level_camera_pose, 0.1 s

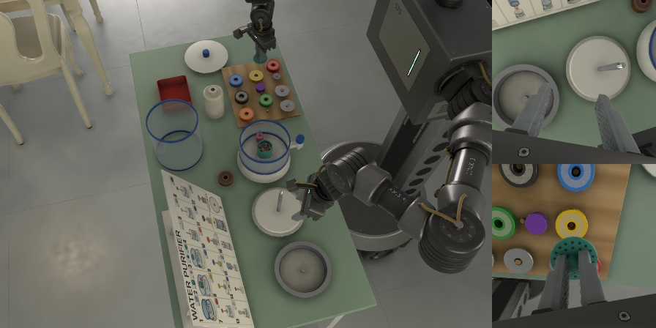R 52 1236 1135, 0 100 0, -53 0 85, 12. L 142 1131 501, -35 93 8, 25 1 97, 50. Camera 2077, 0 87 49, 100 0 0
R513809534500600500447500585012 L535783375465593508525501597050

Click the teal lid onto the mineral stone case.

R513805520500600500445500583000
